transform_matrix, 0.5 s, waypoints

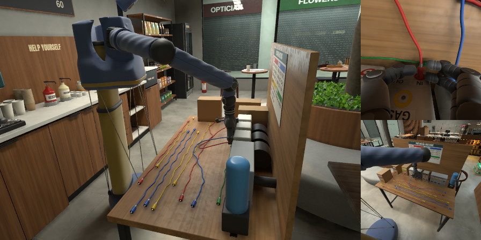R 777 -518 45, 6 -3 -100, 24 97 -2, 19, tips 0 -21 156, 15 21 158, -15 20 159. Base. Camera 543 -1743 637, -5 94 -34, 100 4 -5
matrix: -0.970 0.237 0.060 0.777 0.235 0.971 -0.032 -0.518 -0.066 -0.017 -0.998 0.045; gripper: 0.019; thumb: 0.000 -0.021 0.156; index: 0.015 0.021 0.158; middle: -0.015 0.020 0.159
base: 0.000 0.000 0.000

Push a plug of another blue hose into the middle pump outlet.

matrix: -0.970 0.238 0.058 0.724 0.236 0.971 -0.032 -0.493 -0.064 -0.017 -0.998 0.093; gripper: 0.018; thumb: 0.000 -0.021 0.158; index: 0.015 0.020 0.160; middle: -0.015 0.020 0.160
base: 0.000 0.000 0.001
